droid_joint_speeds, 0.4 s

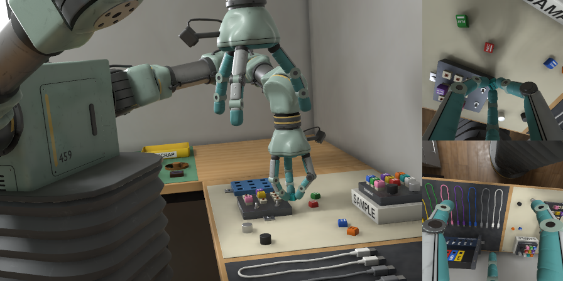R joints 116 14 -87 89 -108 124 125, 452 -18 286, 0 0 -100, 0 100 0, 142, tips 0 -82 147, 71 41 147, -71 41 147. L joints 104 59 -111 117 -116 93 17, 431 308 49, 0 0 -100, 98 -19 1, 15, tips 0 15 146, 14 -8 147, -14 -8 147. Torso joints 279. Base. Camera 662 -716 374, -37 91 -18, 93 36 -9

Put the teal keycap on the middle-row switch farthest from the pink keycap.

[0.00, 0.00, 0.00, 0.00, 0.00, 0.00, 0.00, 0.00, 0.000, 0.000, 0.000, 0.000, 0.000, 0.000, 0.000, 0.000, 0.000, -0.01, 0.37, 0.08, 0.21, -0.13, 0.18, 0.88, 0.99, 0.000, 0.000, 0.000, 0.000, 0.000, 0.000, 0.000, 0.000, 0.000, 0.000, 0.000, 0.000, 0.000]
